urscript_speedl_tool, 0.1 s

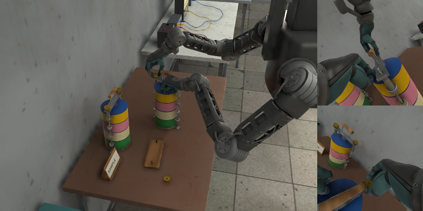R -25 850 1475, 0 100 0, -100 0 5, 19, tips 16 29 125, 24 64 126, 6 63 125, -10 43 56. L 30 888 1368, -38 88 29, 72 48 -51, 0, tips 16 -45 120, 25 -55 127, 5 -49 123, -10 -42 60. Base. Camera 1125, -1 58 81, 100 1 0

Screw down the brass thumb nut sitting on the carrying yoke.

speedl(in_tool([0.000, 0.001, 0.003, 0.03, -0.01, -1.89]), a=5) # right
rq_move(195) # right
set_thumb([-0.002, -0.034, 0.002]) # right
set_index([0.002, 0.032, 0.001]) # right
set_middle([0.000, 0.026, 0.001]) # right
set_ring([0.000, 0.000, 0.000]) # right
speedl(in_tool([0.000, 0.000, 0.000, 0.00, 0.00, 0.00]), a=5) # left
rq_move(255) # left
set_thumb([0.005, -0.029, -0.005]) # left
set_index([-0.007, 0.016, -0.005]) # left
set_middle([0.000, 0.017, -0.003]) # left
set_ring([0.000, 0.000, 0.000]) # left
set_base([0.000, 0.000, 0.00])
